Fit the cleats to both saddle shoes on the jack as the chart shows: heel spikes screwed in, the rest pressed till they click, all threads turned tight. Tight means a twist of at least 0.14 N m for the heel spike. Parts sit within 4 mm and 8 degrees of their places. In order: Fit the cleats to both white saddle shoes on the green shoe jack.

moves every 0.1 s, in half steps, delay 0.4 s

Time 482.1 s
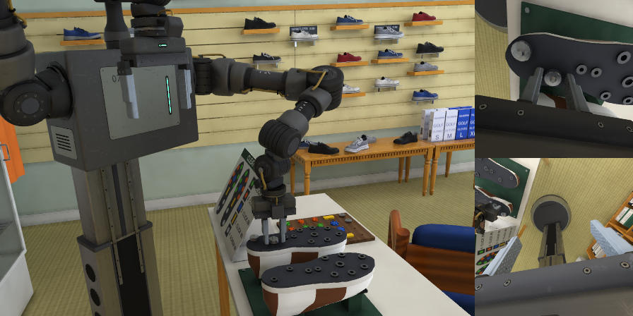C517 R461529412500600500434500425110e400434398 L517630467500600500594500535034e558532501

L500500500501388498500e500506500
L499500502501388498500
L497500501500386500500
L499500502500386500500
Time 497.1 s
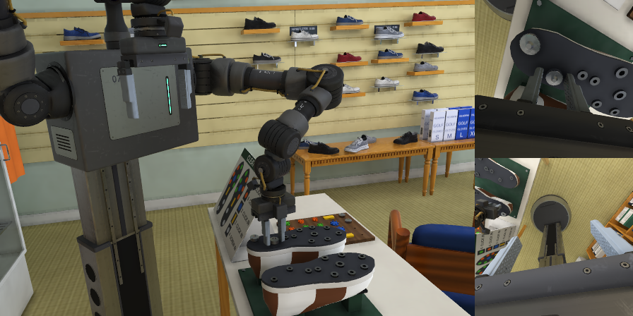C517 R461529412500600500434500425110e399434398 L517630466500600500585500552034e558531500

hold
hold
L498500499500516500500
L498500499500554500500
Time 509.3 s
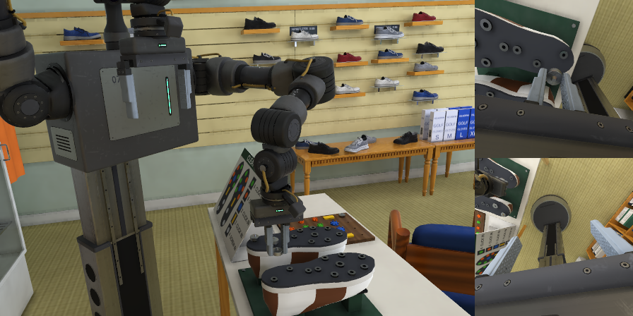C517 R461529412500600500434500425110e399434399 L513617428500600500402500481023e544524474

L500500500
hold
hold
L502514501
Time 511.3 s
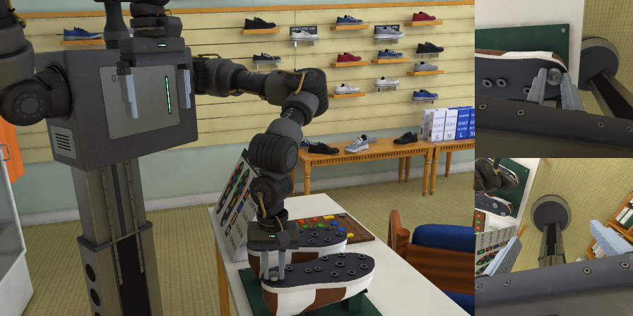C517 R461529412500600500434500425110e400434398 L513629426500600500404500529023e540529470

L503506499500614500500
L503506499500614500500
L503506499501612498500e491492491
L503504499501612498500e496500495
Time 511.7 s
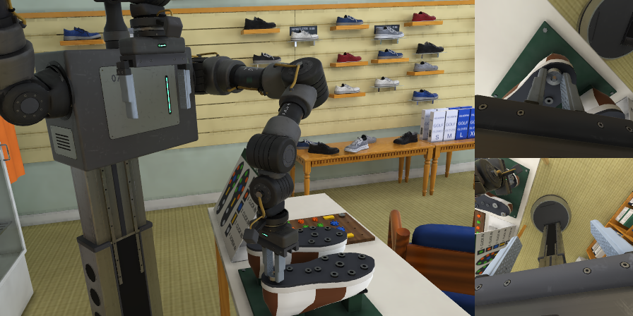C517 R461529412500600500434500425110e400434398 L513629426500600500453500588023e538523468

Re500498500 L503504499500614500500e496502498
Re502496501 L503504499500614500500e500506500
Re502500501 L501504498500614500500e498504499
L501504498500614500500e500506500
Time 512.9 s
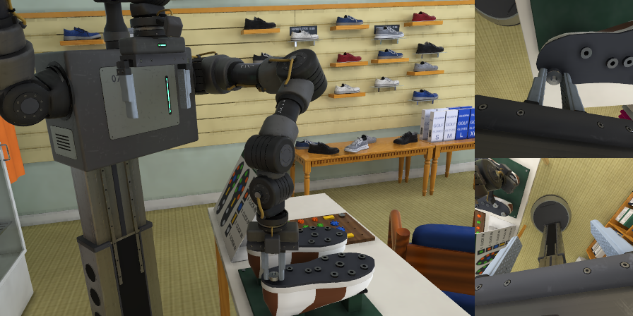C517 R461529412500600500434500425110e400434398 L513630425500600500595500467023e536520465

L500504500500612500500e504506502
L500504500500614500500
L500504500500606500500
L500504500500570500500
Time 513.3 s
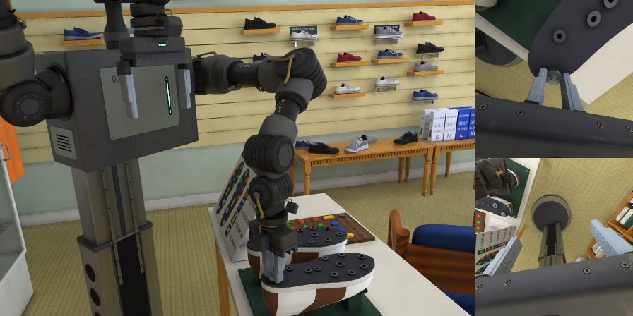C517 R461529412500600500434500425110e400434398 L512630425500600500543500410023e536520465

hold
hold
hold
hold
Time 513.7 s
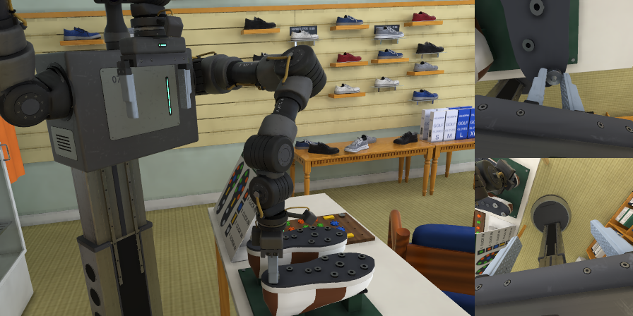C517 R461529412500600500434500425110e399434399 L512630425500600500477500403023e535517464

L500500500
hold
hold
hold
hold
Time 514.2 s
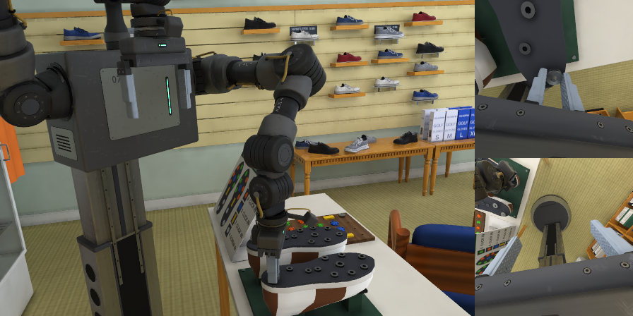C517 R461529412500600500434500425110e399434399 L512630425500600500475500403023e535517464

hold
hold
hold
L500500500500500500511
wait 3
L500500500500490500500
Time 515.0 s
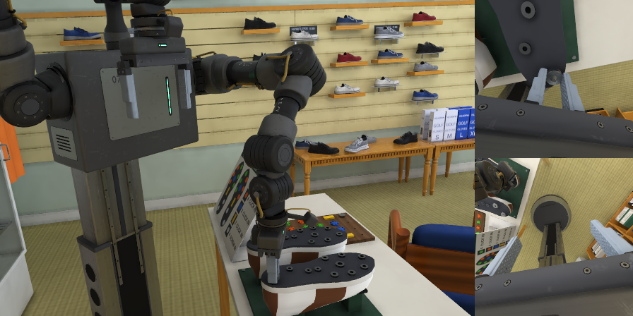C517 R461529412500600500434500425110e399434399 L512630425500600500475500403023e535517464

L500502500500452500500
L500504500500414500500
L500502500500392500500
L503500499500388500500
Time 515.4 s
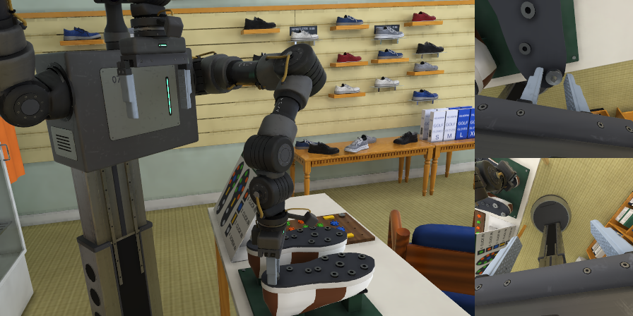C517 R461529412500600500434500425110e399434399 L512630425500600500477500403034e535517464

L501500498500388500500
L500502500500388500500
L500500500500388500500
L501500498500388500500
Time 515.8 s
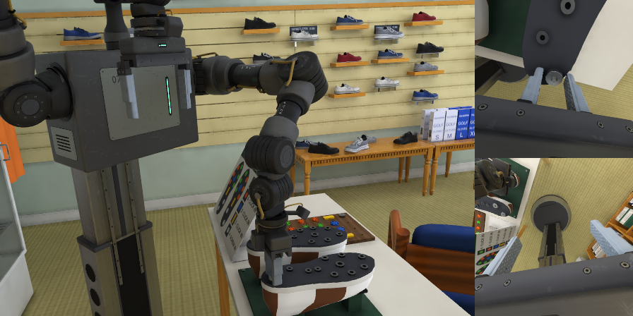C517 R461529412500600500434500425110e399434399 L513630425500600500544500410034e537523467

L500500500500388500500
L502500501501388498500e504522509
L502500501501390498500
L500500500500390500500
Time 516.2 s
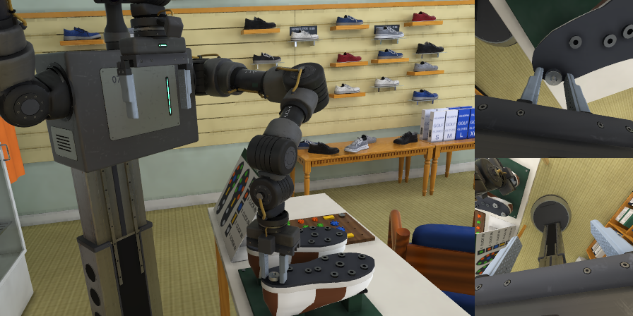C517 R461529412500600500434500425110e399434399 L513630425500600500595500468034e540529470

L499500502498388499500
L501500503500386500500e503508506
L500500500500388500500
L500500500500388500500e497502496
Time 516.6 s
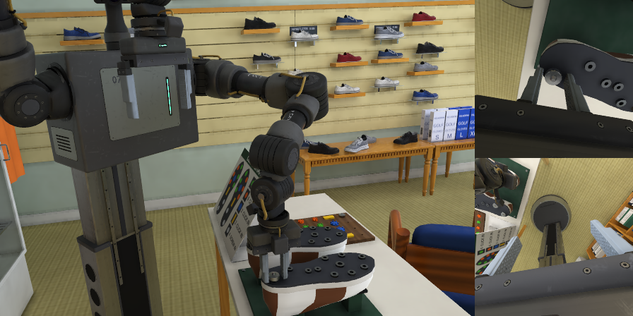C517 R461529412500600500434500425110e399434399 L513630425500600500584500554034e541534472

L499500502500388500500e499496497
L499500502500388500500e499496497
L499500502500388500500e499496497
L499500502500388500500
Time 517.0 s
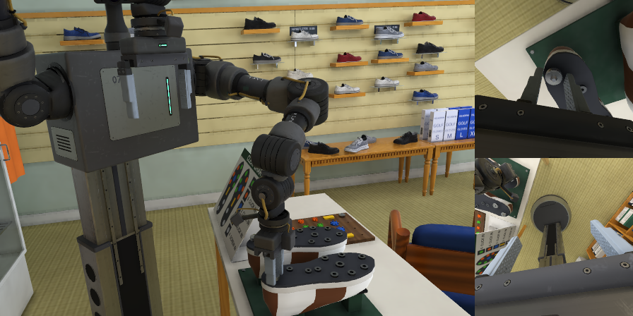C517 R461529412500600500434500425110e399434399 L513630425500600500529500596034e541536473

L500498500500388500500e500500500
L499500502500388500500
L498500499500388500500e497494494
L497502501500388500500
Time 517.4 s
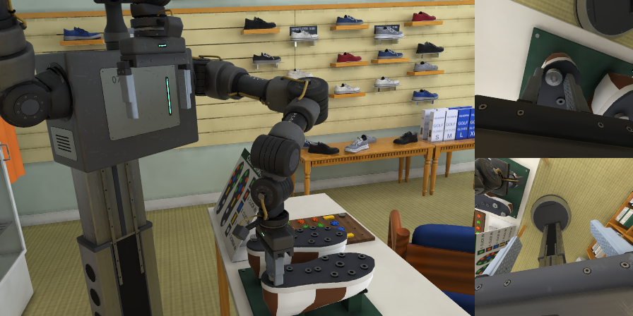C517 R461529412500600500434500425110e399434399 L513630425500600500453500588034e541536473

L498498499500388500500e499492497
L499500502500398500500
L500498500500438500500
L499500502500476500500
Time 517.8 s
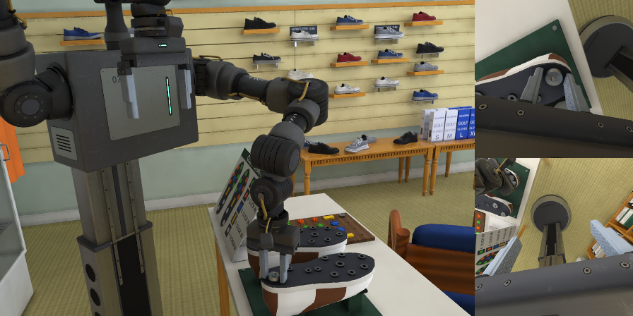C517 R461529412500600500434500425110e399434399 L513630425500600500404500528034e541536473

L500500500
L500500500500500500466
L500500500
hold
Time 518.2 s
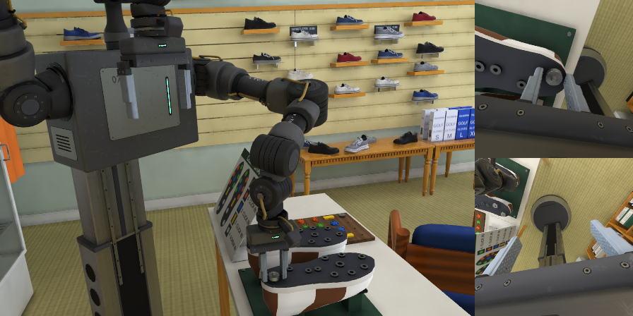C517 R461529412500600500434500425110e399434399 L513630426500600500402500480034e541537473

hold
hold
hold
L500500500500512500500e498490495
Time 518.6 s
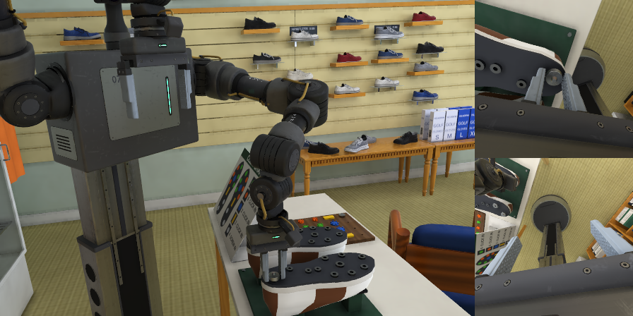C517 R461529412500600500434500425110e399434399 L513630426500600500402500480024e541537473

L500500500500550500500
L502500501500590500500
L502500501500610500500
L502500501500614500500e494470486
L502500501500612500500
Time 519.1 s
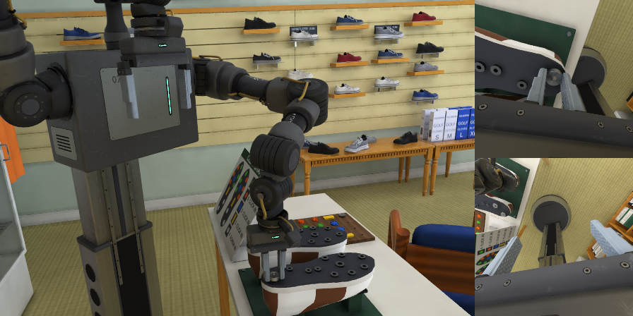C517 R461529412500600500434500425110e399434399 L513630426500600500400500494023e541535472

L502500501500614500500
L501500498500614500500
L501500498500614500500e489470483
L501500498500614500500
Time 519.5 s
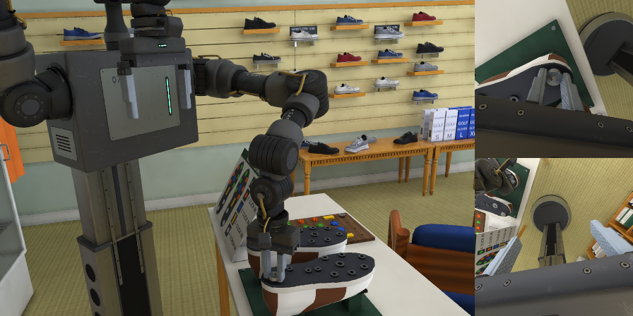C517 R461529412500600500434500425110e399435399 L513630426500600500425500567023e540530470

L500500500501614498500
L501500498501614498500
L501500498500614500500e491484491
L501500498500614500500
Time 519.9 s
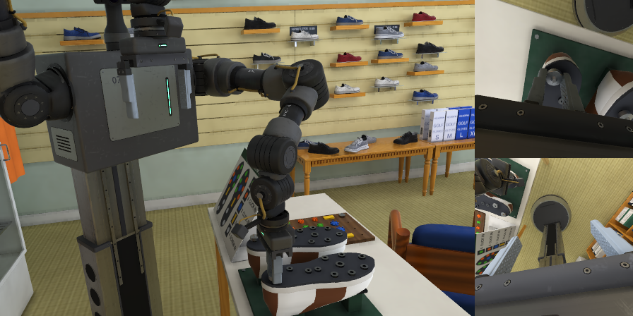C517 R461529412500600500434500425110e399435399 L513630425500600500497500600023e538524468

Re503498499 L500500500500614500500e496496495
L500500500501614498500e499500497
L500500500501614498500e501502498
Re502500501 L500500500500614500500e500504500
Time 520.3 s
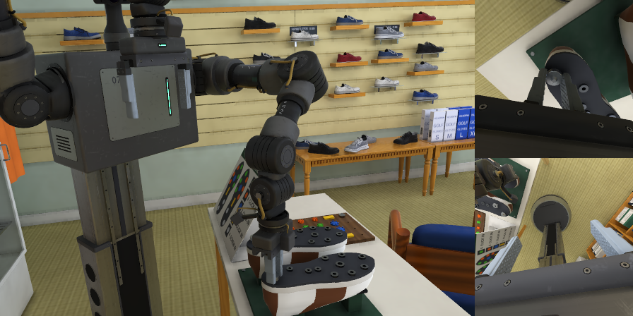C517 R461529412500600500434500425110e399434399 L513630425500600500570500571023e536520466

L500502500500614500500e498502499
L500502500501614498500e499504497
L500502500501614498500e497502496
L500502500500614500500e501500498
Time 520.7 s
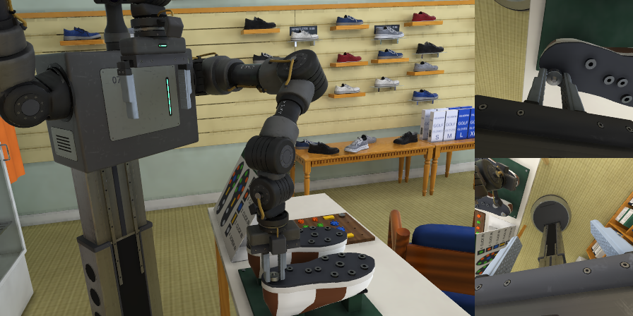C517 R461529412500600500434500425110e399434399 L513630425500600500600500499023e536520466

L500502500500614500500e499496497
L500502500500614500500e499498497
Re500500500 L499502502500616500500e498498499
L499502502500614500500e500500500
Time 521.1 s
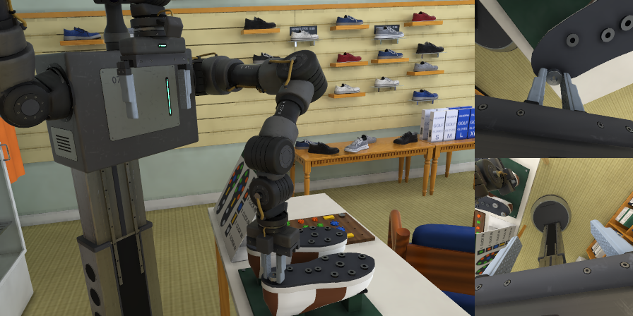C517 R461529412500600500434500425110e399434399 L512630425500600500567500426023e536520465

L500502500500604500500
L500502500500564500500
L500502500500524500500
hold
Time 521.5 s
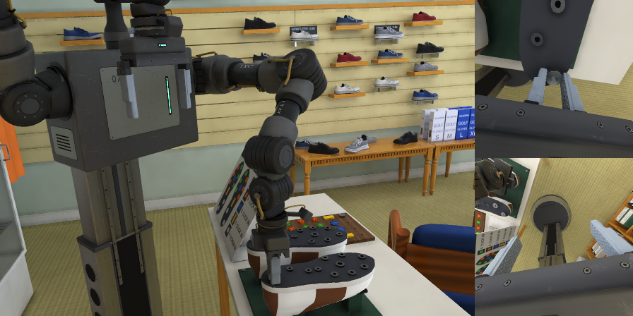C517 R461529412500600500434500425110e399434399 L512630425500600500493500400023e536520465

hold
L500502500500500500511
hold
hold
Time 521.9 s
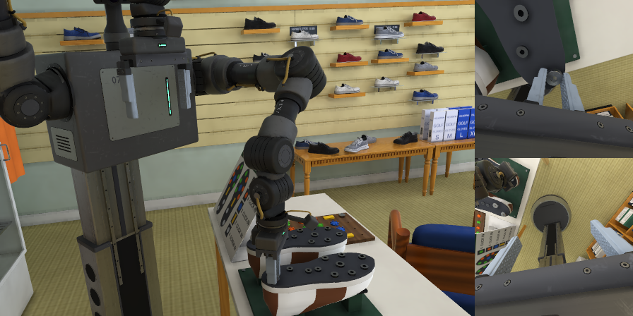C517 R461529412500600500434500425110e399435399 L512630425500600500465500406023e535518464

hold
L500498500500488500500
L499498502500450500500
L500498500500410500500
L500498500500390500500
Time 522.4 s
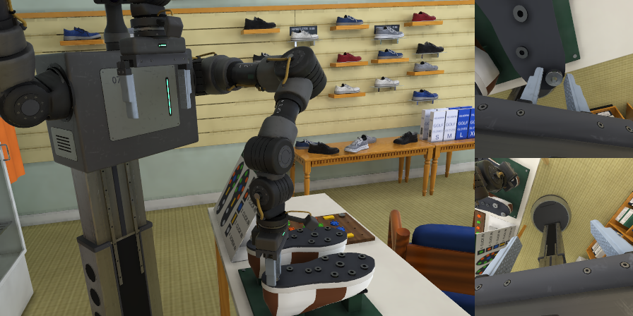C517 R461529412500600500434500425110e399435399 L513631425500600500465500406034e535518464

L501498498500384500500
L500500500500384500500
L500500500500386500500
L500500500500386500500
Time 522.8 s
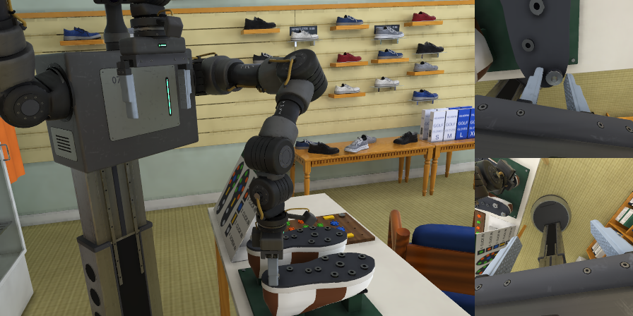C517 R461529412500600500434500425110e399435399 L512630425500600500506500400034e537522466

L501500498500386500500
L500500500501386498500
L500500500501386498500
L502500501498386499500
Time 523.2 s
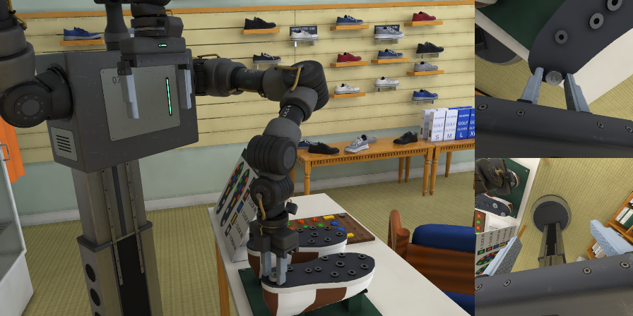C517 R461529412500600500434500425110e399435399 L513630425500600500577500436034e540529469

L502500501498386499500e505522512
L501500503500386500500e501506503
L500500500500386500500e498504499
L500500500500386500500e499496497
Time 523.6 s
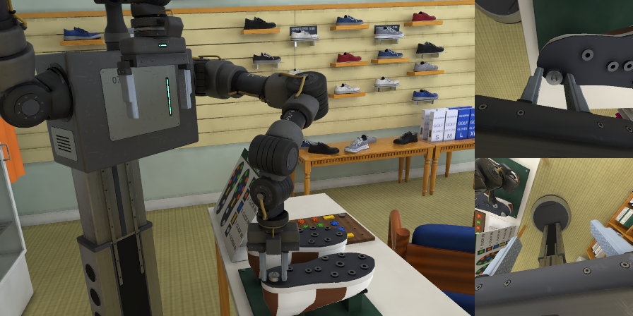C517 R461529412500600500434500425110e399435399 L513630425500600500599500513034e541535472

L499500502500386500500
L499500502500386500500e500502500
L501500503500386500500e500498500
L500500500500386500500e500496500
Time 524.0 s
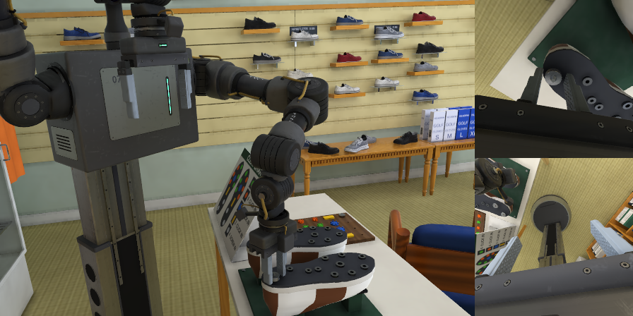C517 R461529412500600500434500425110e399434399 L513630425500600500559500580034e541536473

L499500502500384500500e500500500
L499500502500386500500e500500500
L499498502500386500500e499496497
L499500502500384500500e499498497
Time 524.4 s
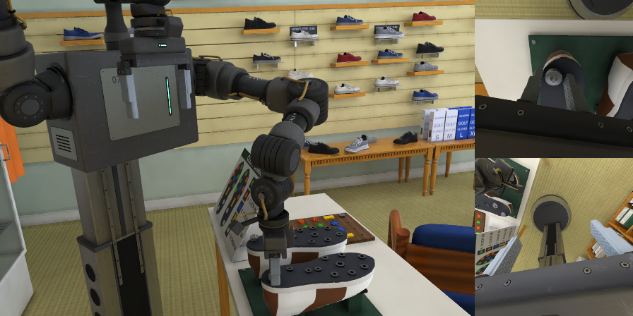C517 R461529412500600500434500425110e399434399 L513630425500600500483500598034e541536473

L497500501500386500500e500498500
L498500499500386500500
L498498499500396500500e497500496
L499500502500436500500
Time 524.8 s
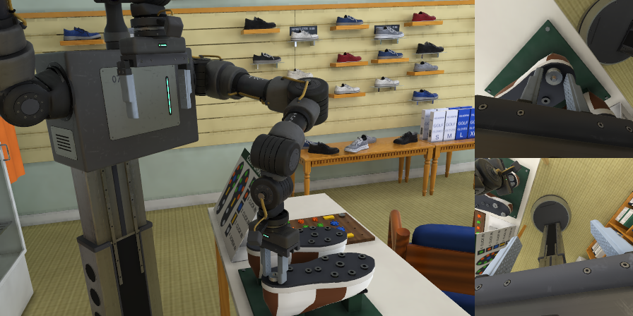C517 R461529412500600500434500425110e399434399 L513630426500600500416500554034e541536473

L500500500500476500500e498488495
hold
L500498500500500500466
hold
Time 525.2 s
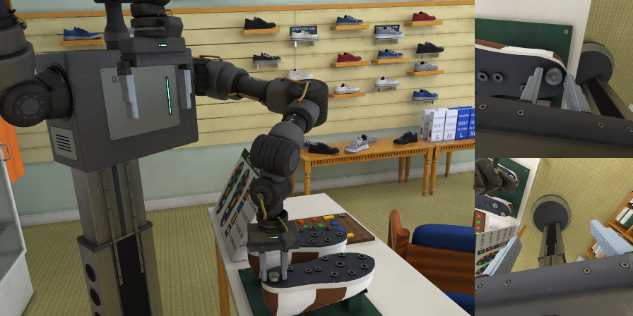C517 R461529412500600500434500425110e399434399 L513630426500600500401500483034e541536472

L500500500
hold
L500500500500510500500
L500500500500548500500
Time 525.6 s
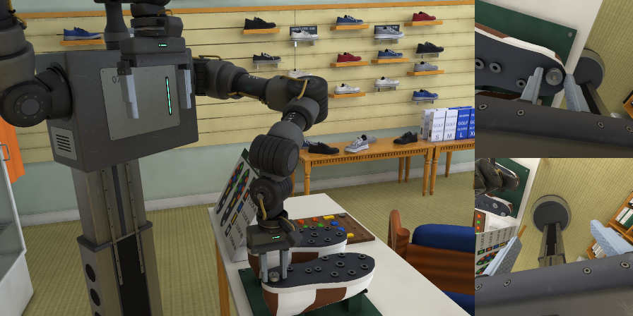C517 R461529412500600500434500425110e399434399 L513630426500600500402500478025e541535472

L500500500500586500500
L500500500500604500500
L500500500500608500500e495472488
L500500500500608500500
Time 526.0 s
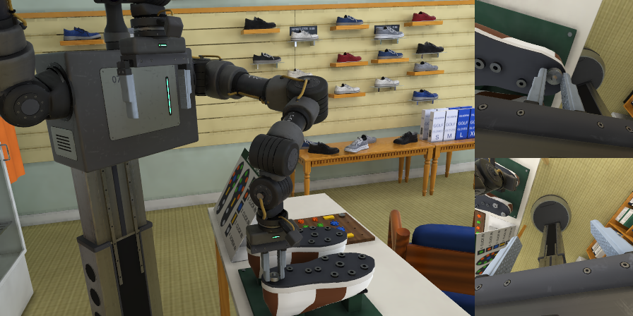C517 R461529412500600500434500425110e399434399 L513630426500600500401500484023e541534472

L501500498500610500500
L501500498502610501500e490470488
L501500498500608500500
L500500500500608500500
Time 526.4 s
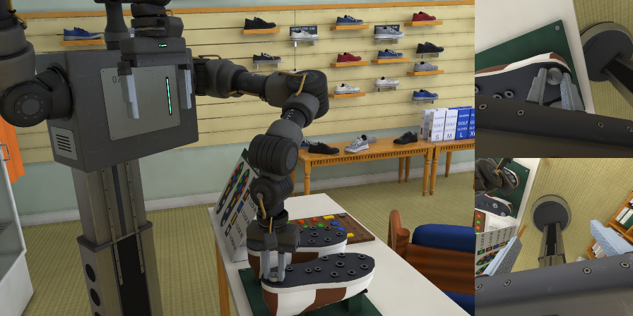C517 R461529412500600500434500425110e399435399 L513630426500600500416500554023e540529470

L500500500500610500500e487470486
L500500500502610501500
L500500500501610498500e492486489
L500500500501608498500e497500496
